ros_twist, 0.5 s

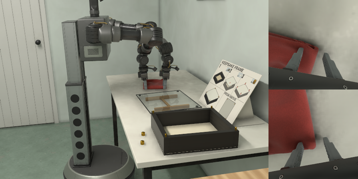R 385 31 28, 9 11 -99, -3 -99 -11, 50. L 523 25 28, -9 12 -99, -4 -99 -12, 50. Base. Camera 294 -2024 639, 0 96 -29, 100 -1 -4

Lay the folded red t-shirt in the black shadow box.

right_twist: {linear: {x: 0.001, y: 0.002, z: -0.012}, angular: {x: 0.00, y: 0.00, z: 0.00}}
right_gripper: {position: 0.050}
left_twist: {linear: {x: -0.001, y: 0.002, z: -0.014}, angular: {x: 0.00, y: 0.00, z: 0.00}}
left_gripper: {position: 0.050}
cmd_vel: {linear: {x: 0.000, y: 0.000}, angular: {z: 0.000}}
